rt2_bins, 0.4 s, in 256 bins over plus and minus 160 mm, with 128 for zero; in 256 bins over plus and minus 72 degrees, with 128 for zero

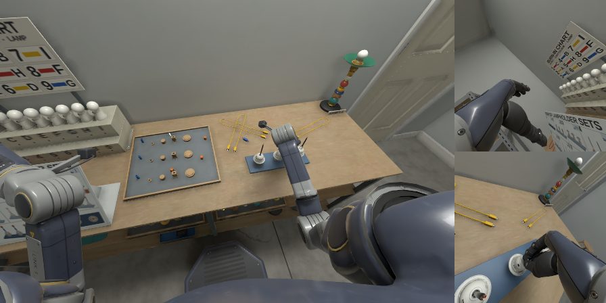R 504 -358 106, 3 -1 -100, 57 -82 3, 0, tips 15 41 124, 24 51 125, 7 56 126, -10 43 56, -22 42 51. L 398 458 392, 34 71 -62, -45 -46 -77, 96, tips 15 12 123, 21 -106 124, 4 -106 125, -13 -107 122, -28 -104 102. Base. Head -11 54. Camera 104 -13 711, 58 -12 -81, -20 -98 0

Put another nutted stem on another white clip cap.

0 129 129 129 128 128 65 255 127 128 128 128 127 127 128 129 129 128 128 128 128 128 128 128 128 128 128 128 128 0 128 128 128 128 128 128 128 128 128 128 128 128 128 128 128 128 128 128 128 128
